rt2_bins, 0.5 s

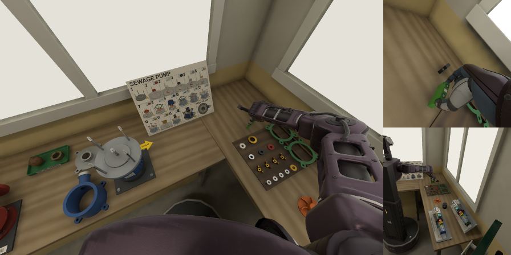R 600 -293 59, 0 0 -100, 74 -67 0, 25, tips 13 13 104, 13 63 106, 5 37 58, -8 34 52, -17 33 47. Base. Camera 123 3 665, 56 5 -83, 8 -100 0

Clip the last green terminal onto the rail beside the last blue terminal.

0 101 135 202 128 128 128 224 128 128 128 128 128 128 128 128 125 128 128 126 128 128 126 128 128 128
